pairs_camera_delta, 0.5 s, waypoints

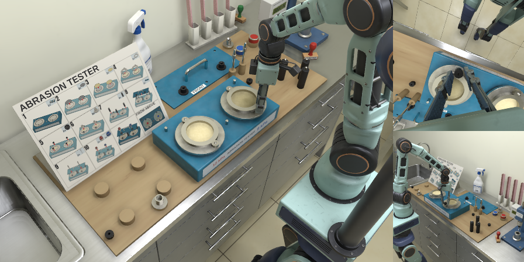R 208 -91 1208, -1 65 76, -16 75 -64, 33. Base. Camera 1002, 1 -65 -76

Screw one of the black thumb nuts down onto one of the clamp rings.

position x=+0 y=+1 z=+1 rotation rx=+0.7 ry=-43.7 rz=-51.3 | base forward=+0 left=+0 turn_left=+0.0
